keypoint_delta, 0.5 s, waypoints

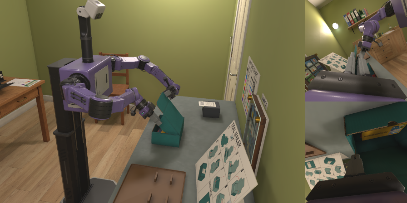R 49 660 1230, 70 69 -16, 23 -1 97, 2. L 85 576 1420, -33 -15 -93, -75 64 17, 12. Base. Camera 795, 1 40 92, 100 -2 0

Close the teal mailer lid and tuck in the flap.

R500500500495499479505498522 L498500495509490498492505502 B500500500
